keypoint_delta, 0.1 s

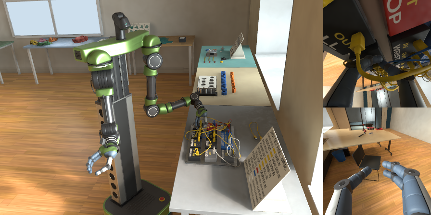R -348 798 1051, -47 34 -81, -87 -8 48, 25, tips 0 -21 146, 12 20 147, -12 20 147. L 227 1088 1880, -12 83 -54, 81 -23 -54, 0, tips 0 10 145, 12 3 140, -12 -14 146. Base. Camera 1147, -2 43 90, 100 6 0

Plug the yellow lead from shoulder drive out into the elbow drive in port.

R500500500 L499511499500500500500499500t500481491i500504497m500530484 B500500500
